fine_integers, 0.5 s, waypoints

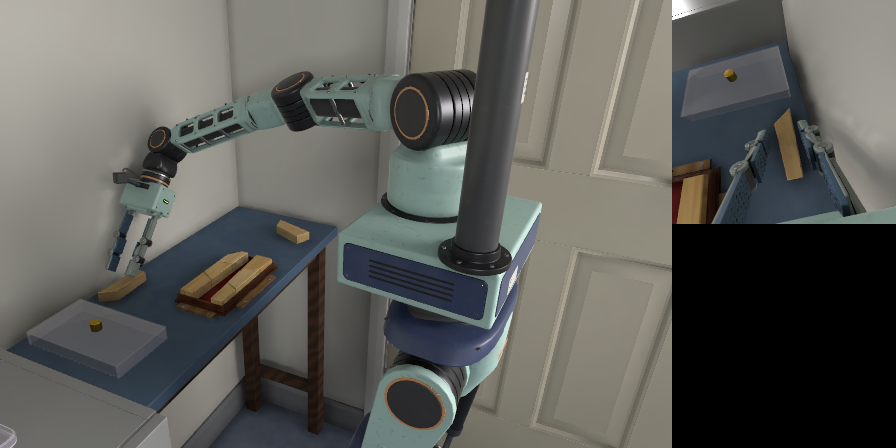R 663 93 64, -7 64 -77, 99 12 1, 43. Base. Camera -212 723 625, 44 -79 -42, -87 -50 2
66282,9296,6443,-16942,-19117,-6231,4270,0,0,0

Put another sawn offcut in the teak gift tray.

66255,9470,4283,-16885,-19049,-6323,4376,-30,-4,-1
